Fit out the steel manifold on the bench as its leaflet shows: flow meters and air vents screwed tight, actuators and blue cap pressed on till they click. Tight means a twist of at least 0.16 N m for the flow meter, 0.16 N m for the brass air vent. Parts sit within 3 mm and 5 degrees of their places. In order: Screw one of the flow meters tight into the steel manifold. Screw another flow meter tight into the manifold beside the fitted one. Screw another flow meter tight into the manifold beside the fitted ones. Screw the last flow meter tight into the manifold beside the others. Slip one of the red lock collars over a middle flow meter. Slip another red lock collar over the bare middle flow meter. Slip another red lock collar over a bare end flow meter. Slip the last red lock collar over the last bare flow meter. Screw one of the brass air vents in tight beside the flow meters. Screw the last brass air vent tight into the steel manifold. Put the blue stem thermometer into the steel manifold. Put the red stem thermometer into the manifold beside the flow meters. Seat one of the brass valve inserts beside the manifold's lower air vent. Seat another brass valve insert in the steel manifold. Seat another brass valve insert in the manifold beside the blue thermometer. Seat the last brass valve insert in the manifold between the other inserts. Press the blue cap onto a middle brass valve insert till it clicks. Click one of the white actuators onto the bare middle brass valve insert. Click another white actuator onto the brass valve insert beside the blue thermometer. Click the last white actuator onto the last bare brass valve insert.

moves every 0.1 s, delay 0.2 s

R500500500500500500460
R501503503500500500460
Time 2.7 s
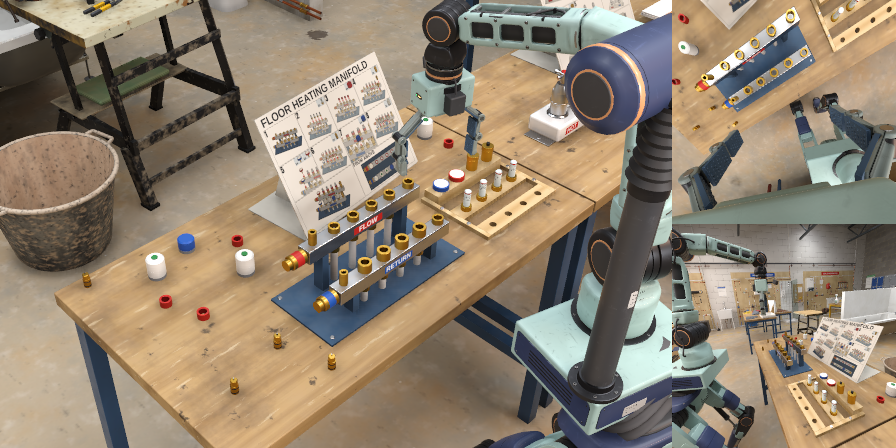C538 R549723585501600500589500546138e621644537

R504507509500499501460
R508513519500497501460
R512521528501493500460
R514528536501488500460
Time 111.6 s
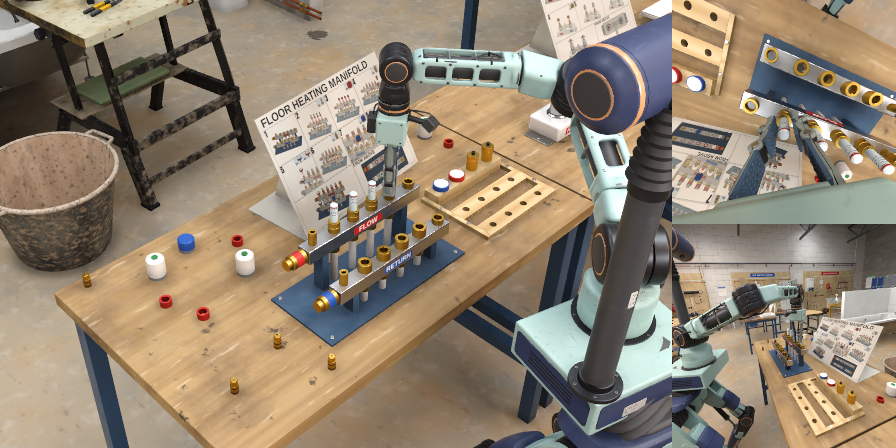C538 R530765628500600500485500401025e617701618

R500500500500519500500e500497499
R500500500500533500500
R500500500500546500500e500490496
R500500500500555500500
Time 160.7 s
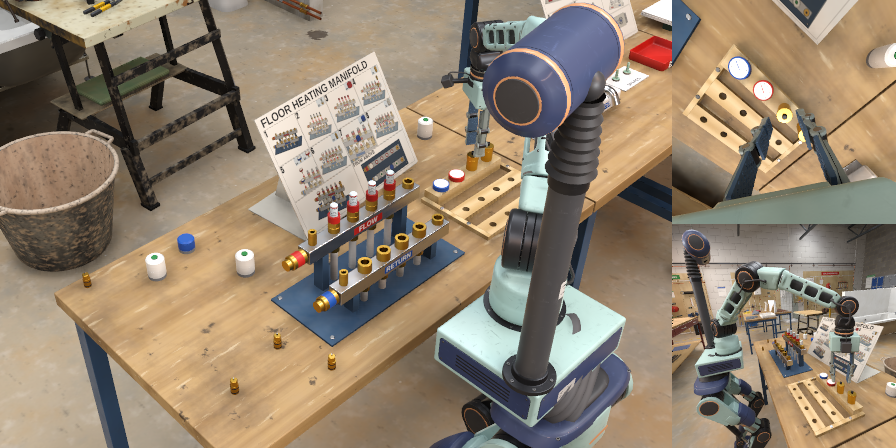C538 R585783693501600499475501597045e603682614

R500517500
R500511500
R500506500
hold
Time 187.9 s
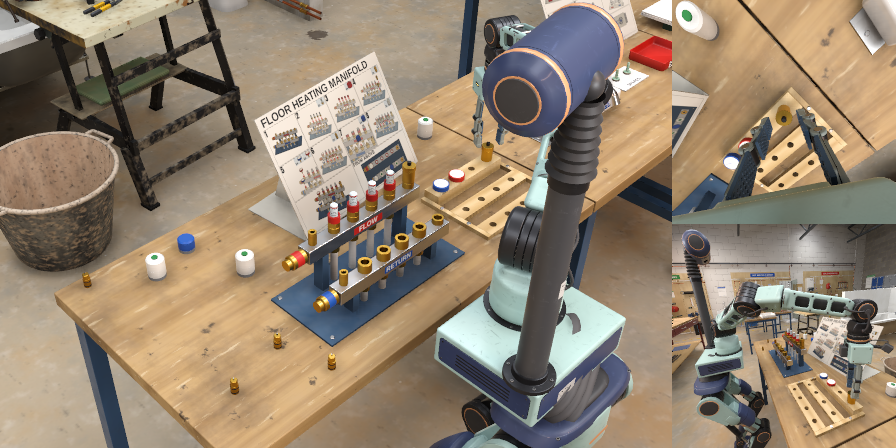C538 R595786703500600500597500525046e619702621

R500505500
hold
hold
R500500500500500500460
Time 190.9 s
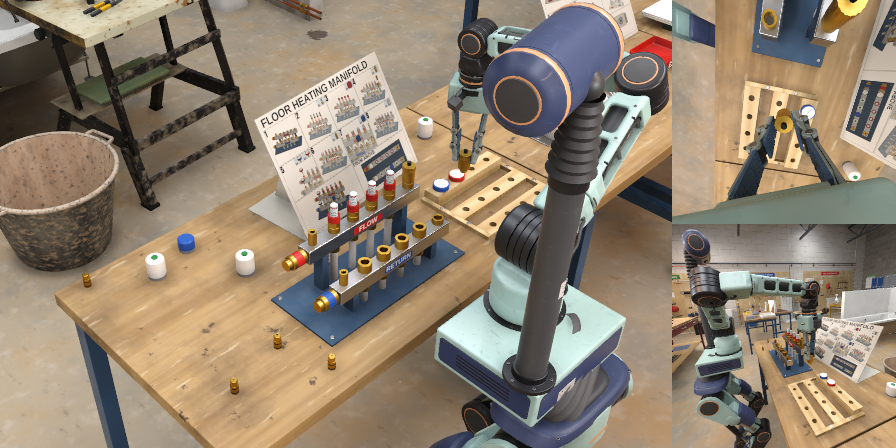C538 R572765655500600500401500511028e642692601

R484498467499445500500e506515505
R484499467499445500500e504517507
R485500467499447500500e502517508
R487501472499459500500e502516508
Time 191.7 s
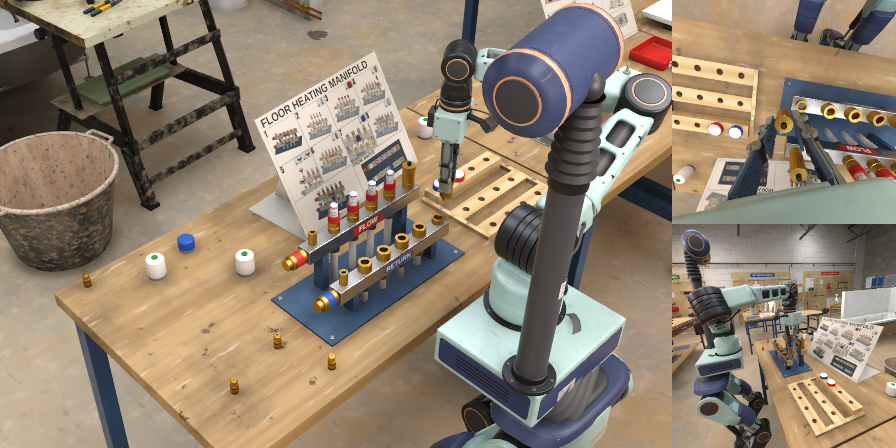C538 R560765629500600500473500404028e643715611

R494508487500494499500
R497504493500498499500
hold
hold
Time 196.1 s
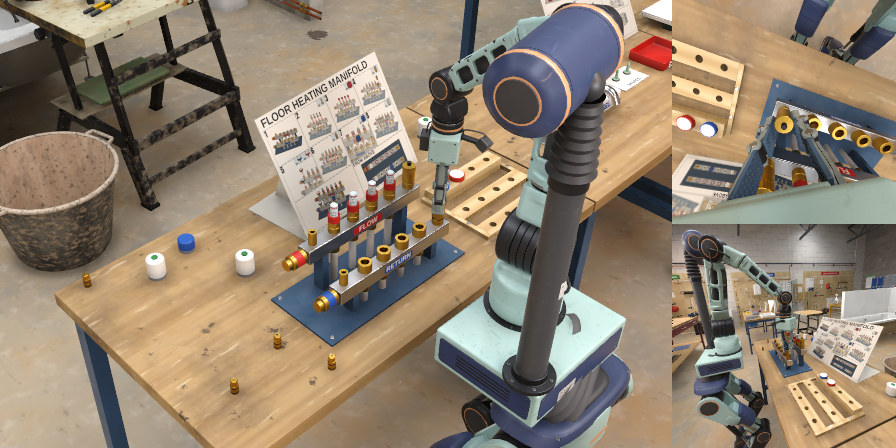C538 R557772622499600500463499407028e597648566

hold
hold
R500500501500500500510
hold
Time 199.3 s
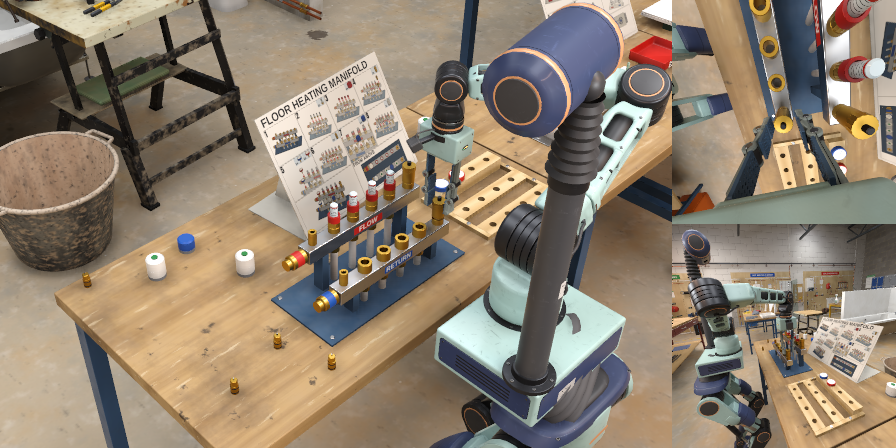C538 R557772623499600499412500548038e643702606

R500501500501443500500e499525510
R500501500501442500500
R500501500500443500500e498524509
R499500500500442500500
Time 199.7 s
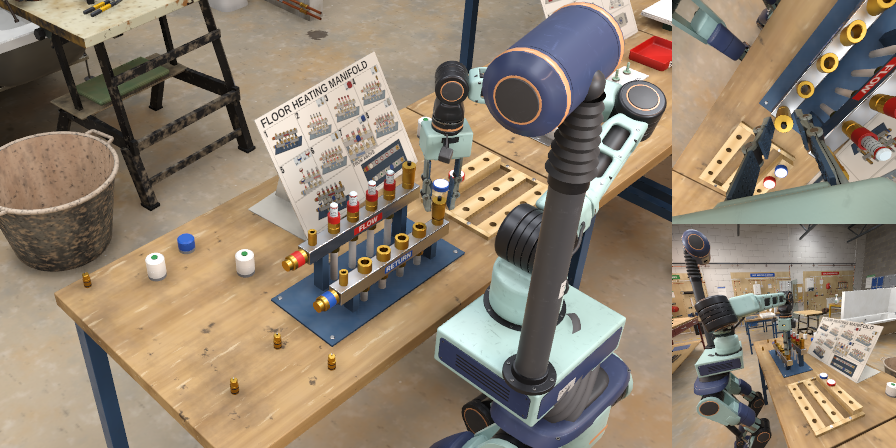C538 R557772623499600500407499463038e644713610

R500500500500444500500e496521508
R500500500501454500500
R500500500501467501462e495525507
R500500500500482500500e496524507
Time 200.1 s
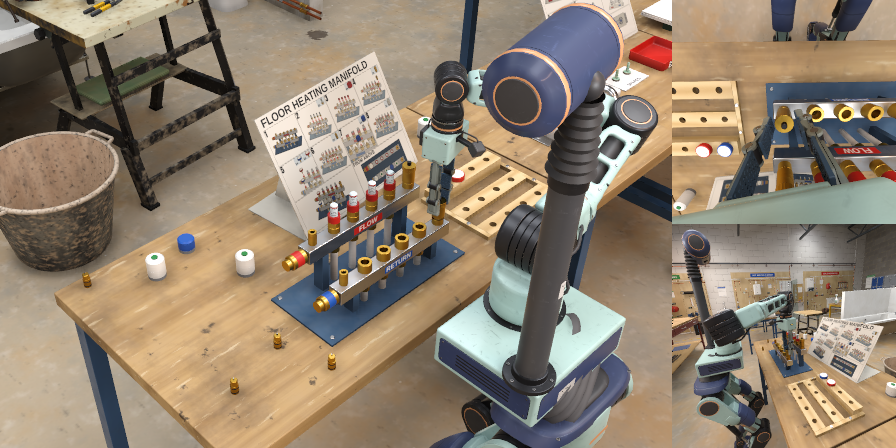C538 R557772623500600499465499406038e642722613

R500501500
hold
hold
hold
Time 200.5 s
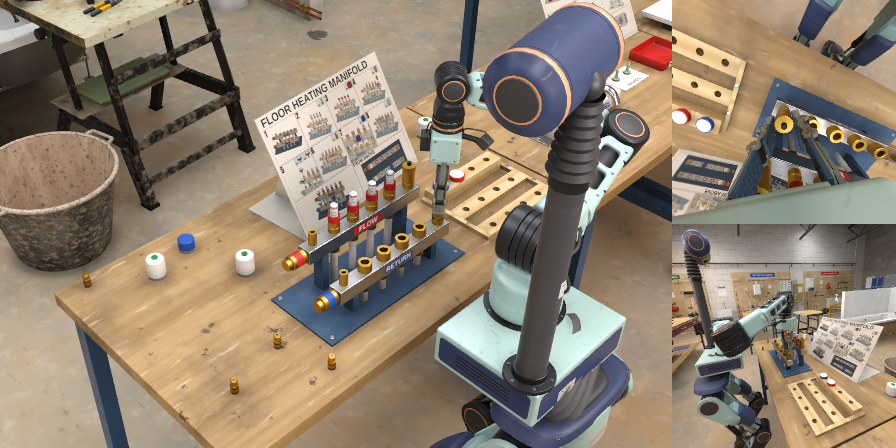C538 R557772623499600499488499401029e641728615

R500500501500502500500
R500500501500512500500e505481494
R500500501500525500500
R500500501500541499500
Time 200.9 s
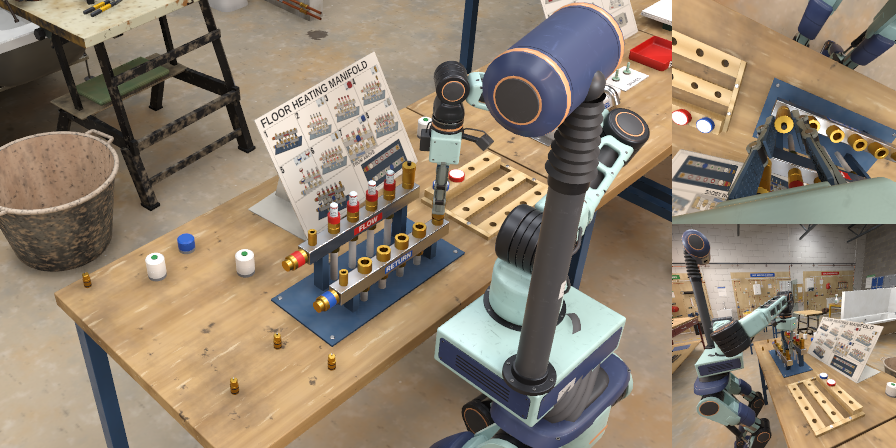C538 R557772623499600499485499401028e642725614

R500500500500552499500
R500500500499558500500e504477491
R500500500499558500500
R500500500499558499500e500476492
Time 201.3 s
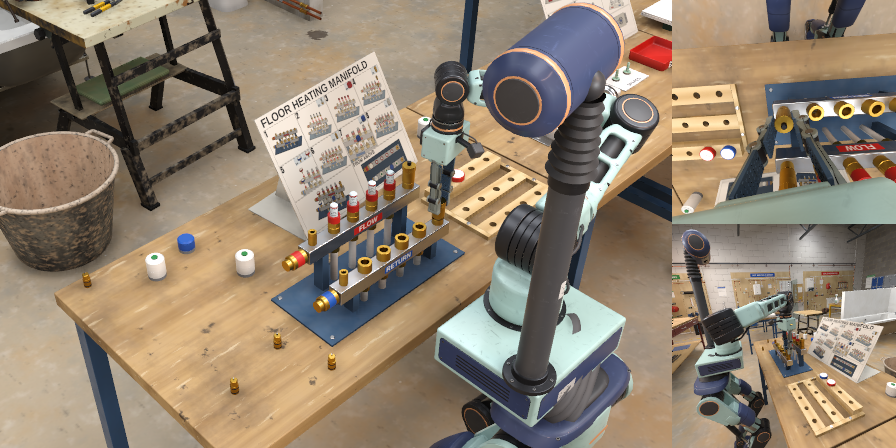C538 R557772623499600499428499431028e643715611

R500500500499557499500
R500500500499558500500e499476490
R499500500499558499500
R499500500499557499500e495473490
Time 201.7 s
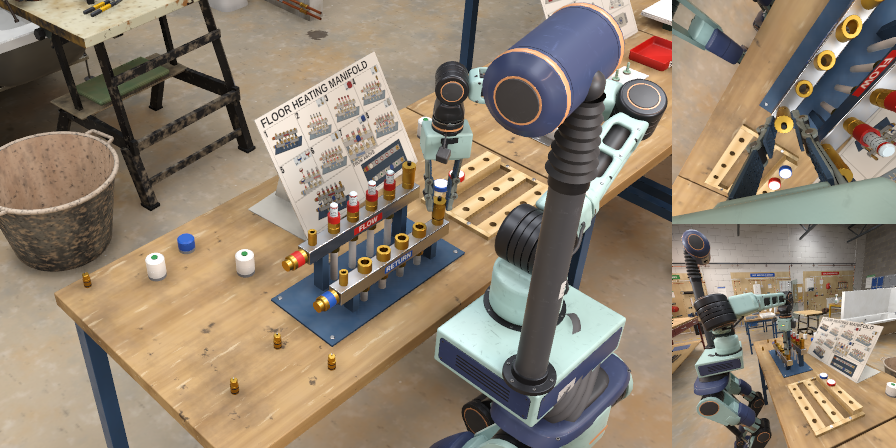C538 R557772623499600499401499512028e644704606

R499500500499557499500
R499500500499558499500e494473488
R499500500499558499500
R499500500499558500500e490472486
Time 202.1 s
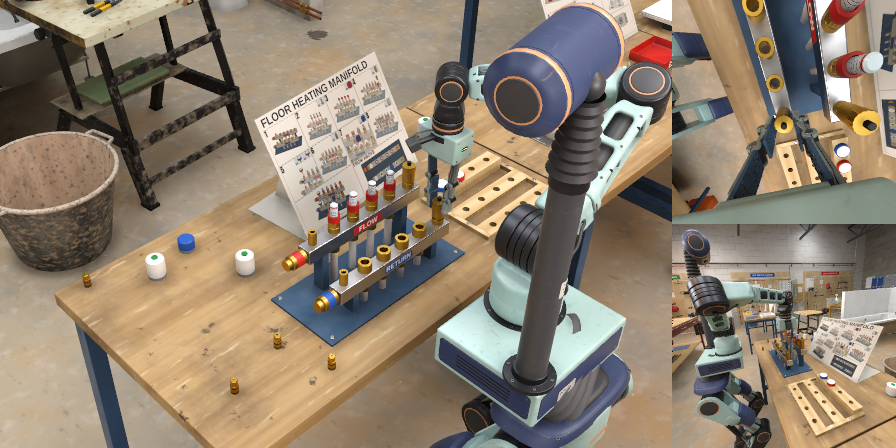C538 R557773622499600499446500584028e642692601

R499500500499557500500
R499500500499557500500e486472485
R499500500499558500500
R499500501499558500500e482471483
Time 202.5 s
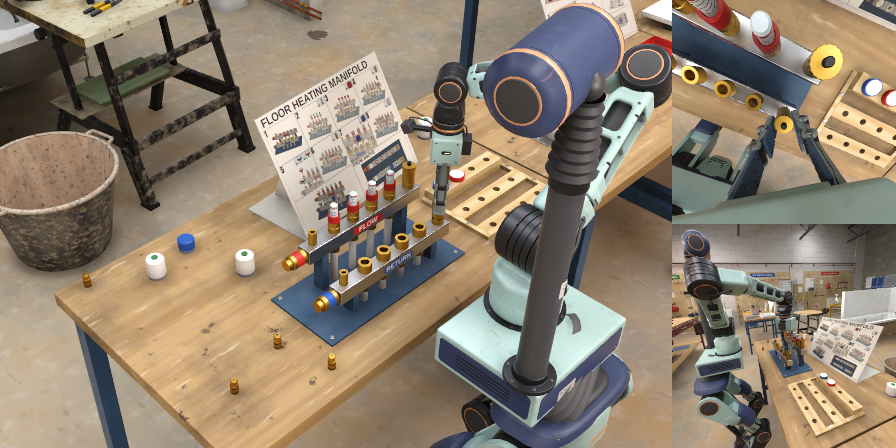C538 R557773622499600500529500596028e637679594

R499500501499558500500
R499500501499558500500e477473482
R499500501499557500500
R499500501499557500500e474475480
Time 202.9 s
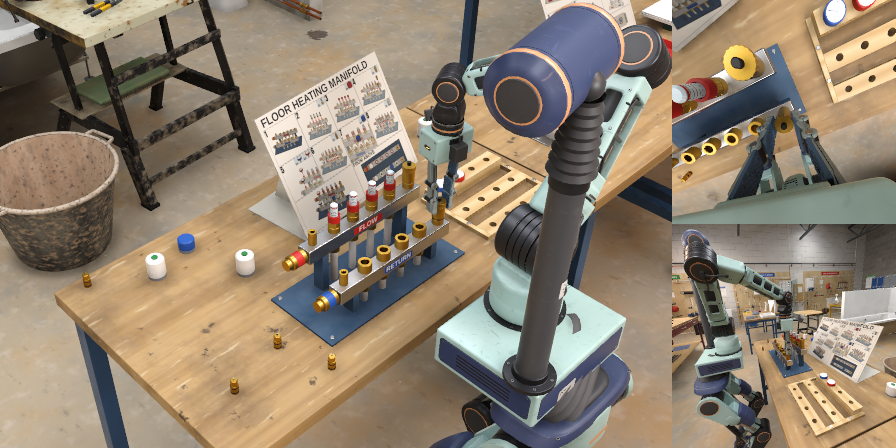C538 R557773622500600500593500537028e628666586

R499500500500557500500
R499500500500558500500e470478480
R499500500499558499500
R500500500499558499500e469484482
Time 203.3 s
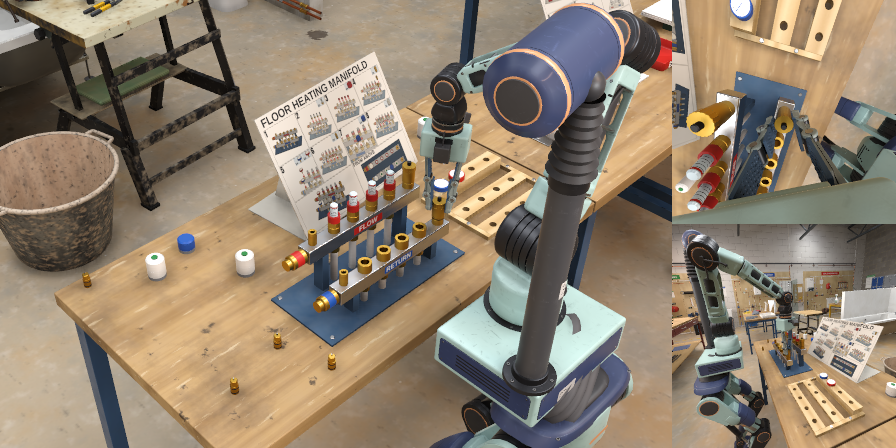C538 R557773622499600499588500453028e616656577

R500500500500558499500
R500500500500557499500e472489486
R500500500499554499500
R500499500499545499500
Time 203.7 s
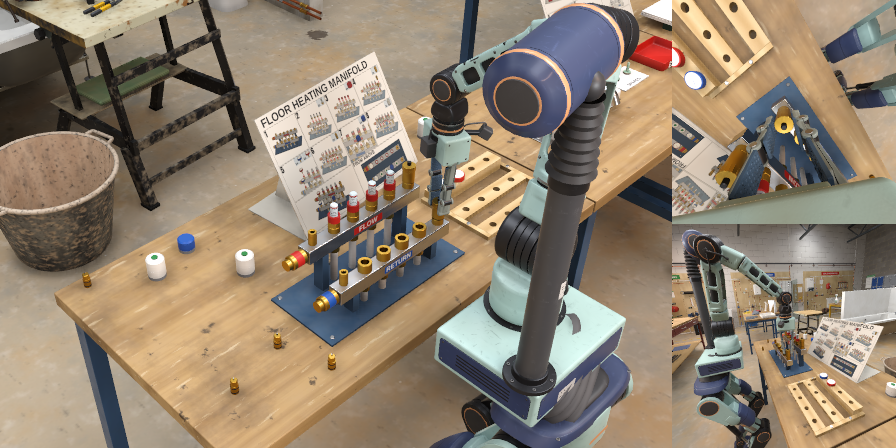C538 R557773622499600499519500402028e603650569

R500499500499533499500e490498496
R500499500500517500500
R500499500500506500500
hold
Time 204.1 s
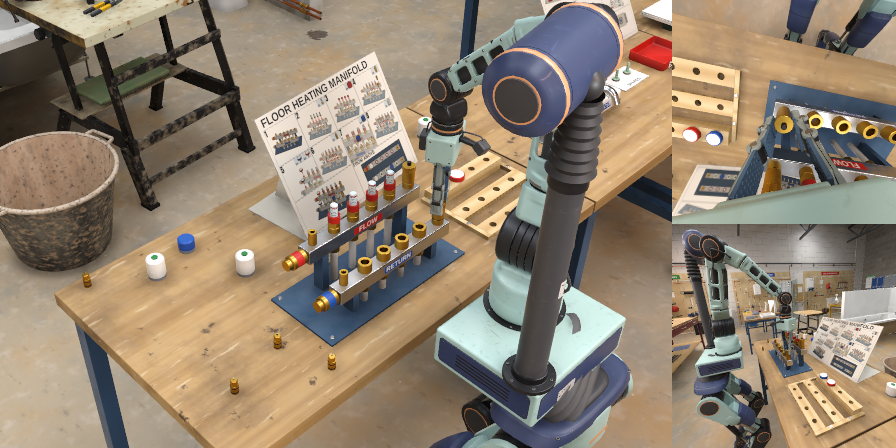C538 R557773622500600500460499408028e597648567

hold
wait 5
R500498500500500500510
hold
R500499500
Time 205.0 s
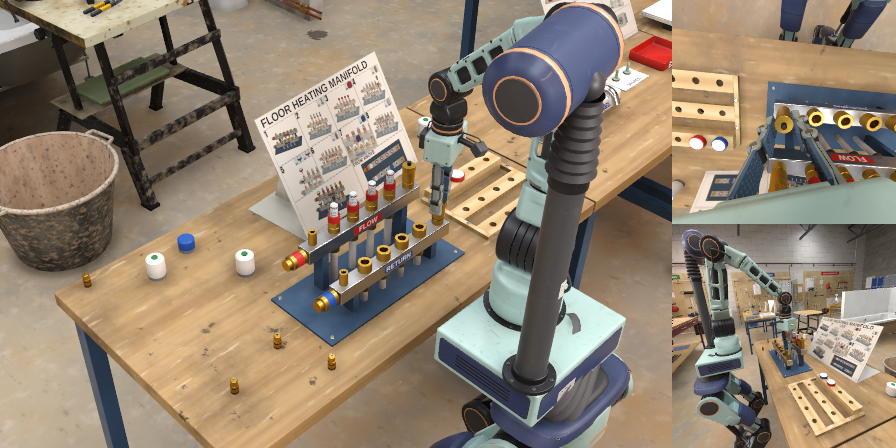C538 R557773622500600500458499409028e597648567

hold
R500501500500493500500
R500500500500481500500
R500500500500467500500e512503506
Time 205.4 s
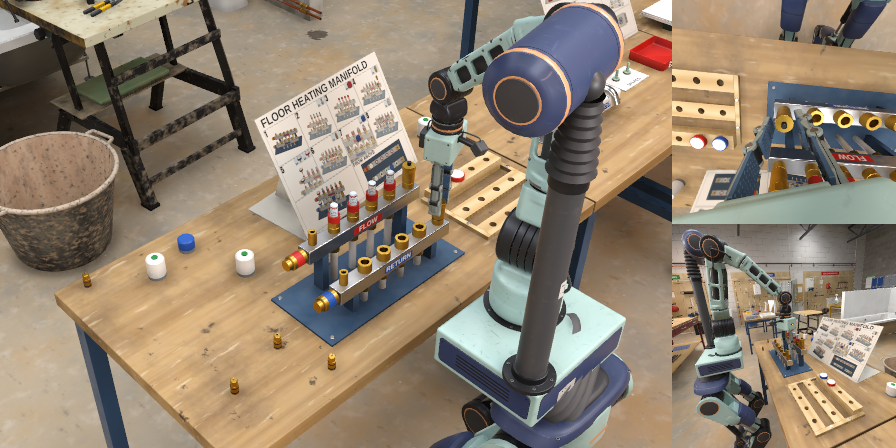C538 R557772622500600500459500409038e598648567

R500500500500453500500
R500500500500445500500e524508512
R500500500500442500500
R501500500500443500500e530513517
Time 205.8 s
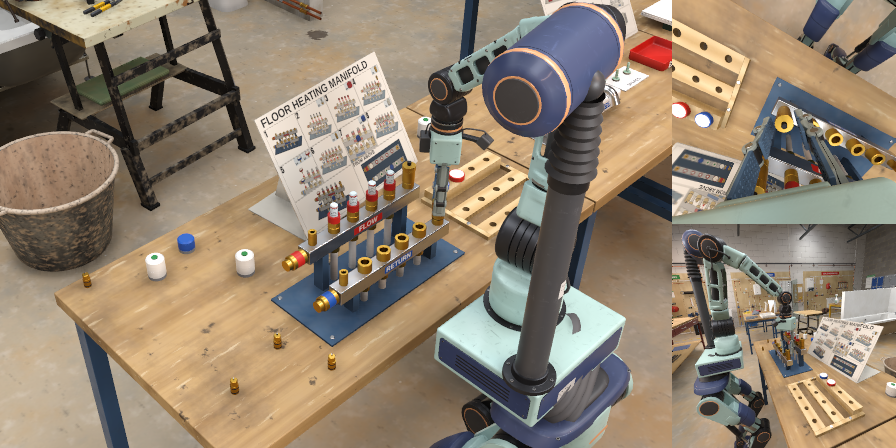C538 R557772622500600499516499401038e605650570

R500500500500443501500
R500500500500442501500e533520520
R500501500501442500500e532523522
R500501500501442500500
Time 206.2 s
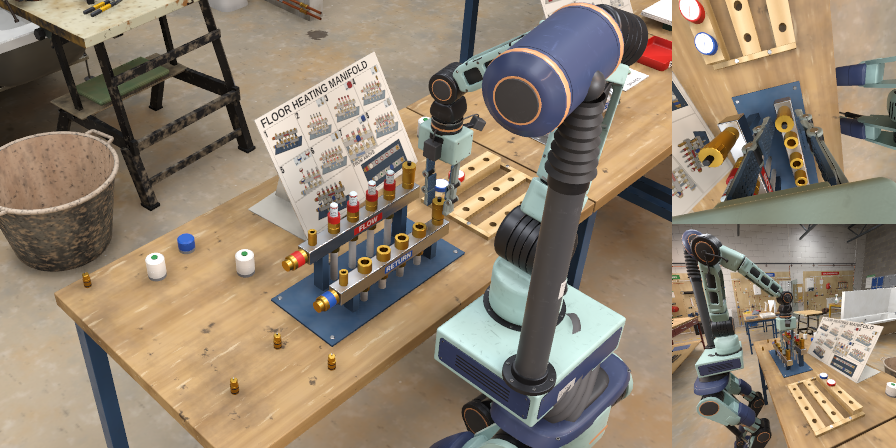C538 R557772622499600499586500448038e618657578

R500500500500443500500e527526521
R500500500500443500500
R500500500501443500500e523529521
R500500499501443500500
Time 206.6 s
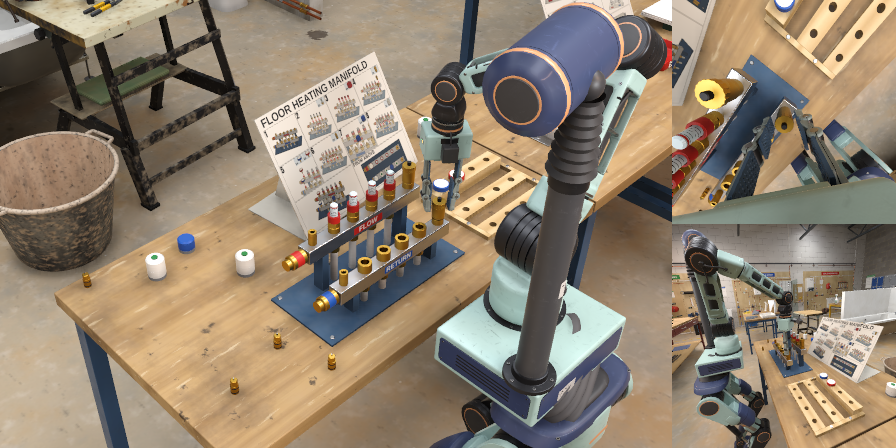C538 R557772622499600499594501534038e630669587

R500501500500443500500e517531520
R499501500500442500500
R499500500501442500500e512530518
R500500500501442500500
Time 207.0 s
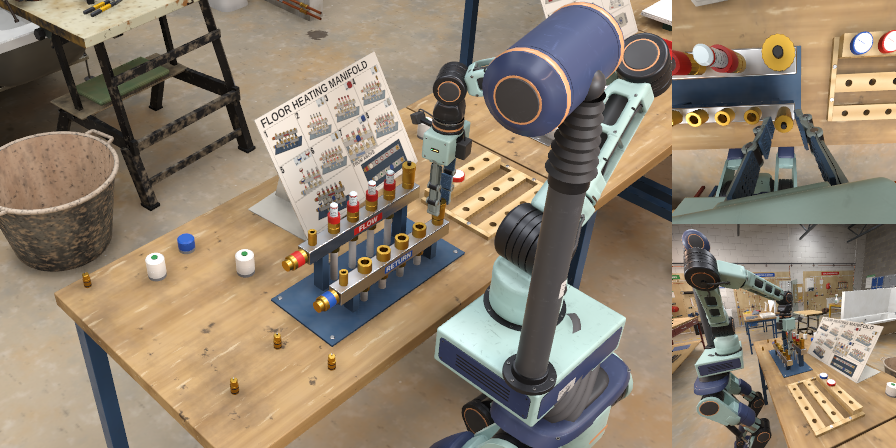C538 R557772622499600499535501594038e638682596

R500501500500443500500e508529515
R500500500501442500500
R500500500501443500500e505528514
R500500500501443500500
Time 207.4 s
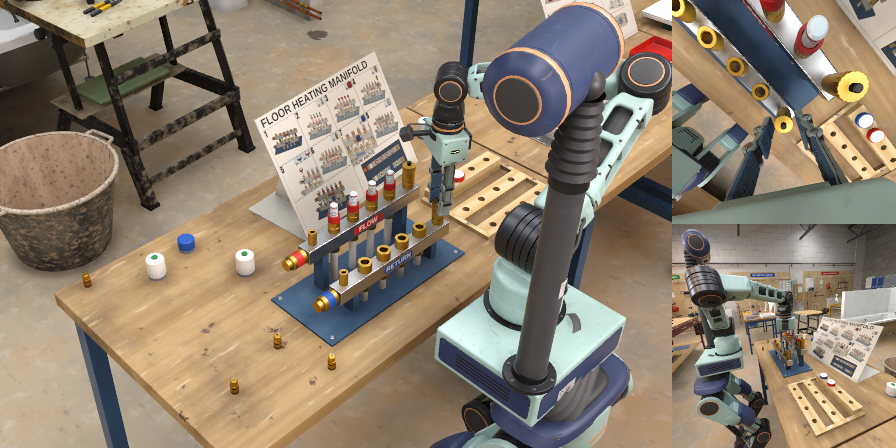C538 R557773622499600499449500586038e642695602

R500501500501442500500e501528513
R500501500501443500500
R500500500500443500500
R500500500500443500500e499524510
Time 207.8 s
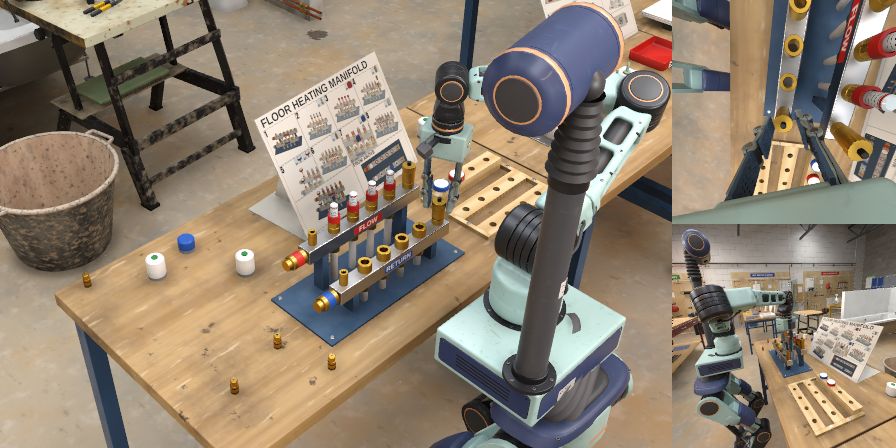C538 R557772622499600499401499516038e644707608

R500500500501442500500
R500501500501442500500e498524509
R500500500501442500500
R500500500501449500500e496519507
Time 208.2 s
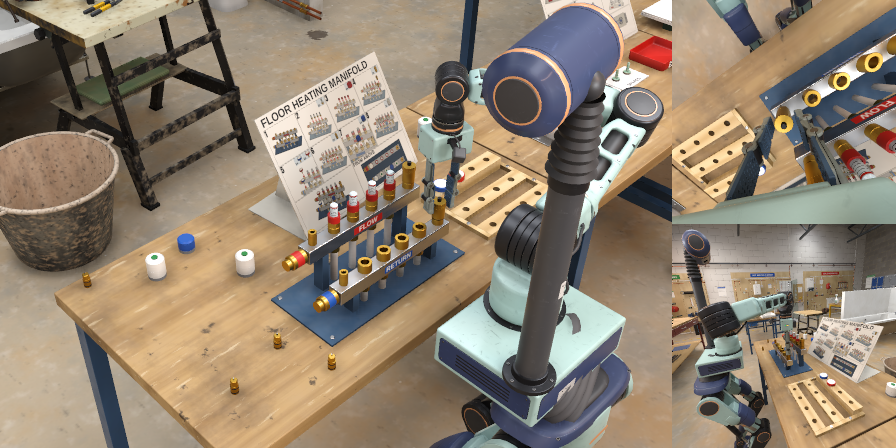C538 R557772623499600499424499435038e643717612

R500500500500460500500e496520507
R500501500500475500462e493524508
R500501500500489500500
hold
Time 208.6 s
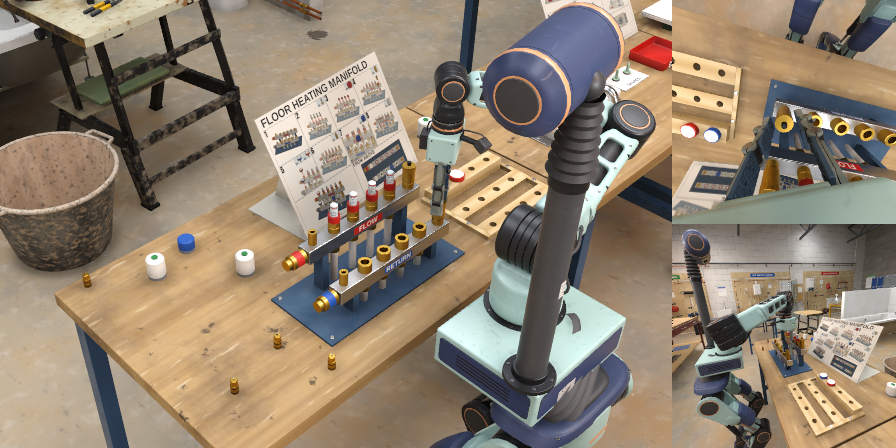C538 R557772623499600499483499402038e641727615

hold
hold
hold
R500499500500507500500e502489497
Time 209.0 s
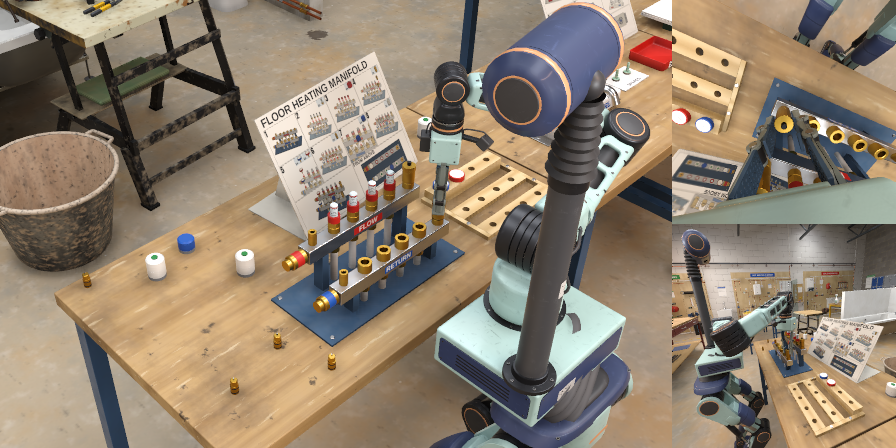C538 R557773623499600499488499401028e641728615

R500499500500518500500e505477493
R500500500500533499500
R500500500500547499500
R500500500499555499500e502478493
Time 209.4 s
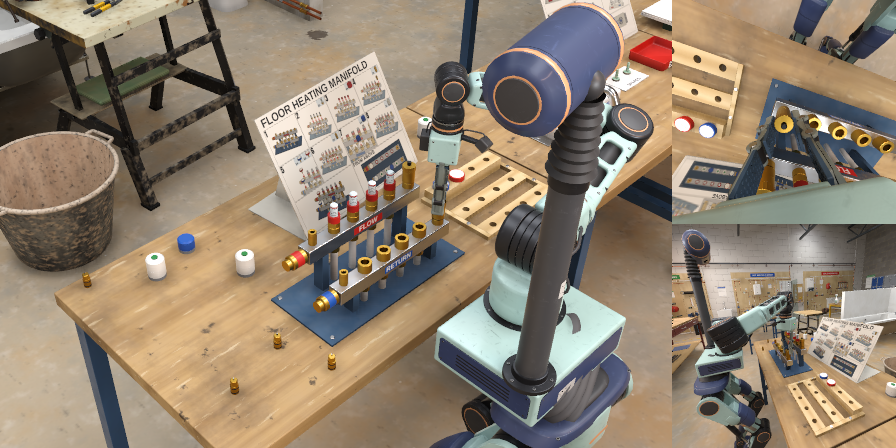C538 R557773623499600499469499405028e643721613

R500500500499557500500
R500499500499558500500e501478492
R500499500499558499500
R500499500499558500500e499475490
